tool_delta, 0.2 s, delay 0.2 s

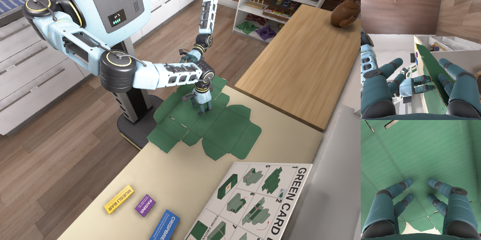R 62 686 491, 0 100 -1, -45 1 89, 28, tips 19 -23 131, 19 21 130, -19 21 130, -19 -23 131. L -12 616 644, -49 22 -85, 10 98 19, 69, tips 18 43 131, 19 -43 131, -19 -43 131, -19 45 131. Base. Camera 1443, -4 85 53, 100 5 0

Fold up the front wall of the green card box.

R501500512499500500499t500502500i500502502m500502502r500503500 L454502507501500501501t500500500i500499500m500499500r500492501 B500500500
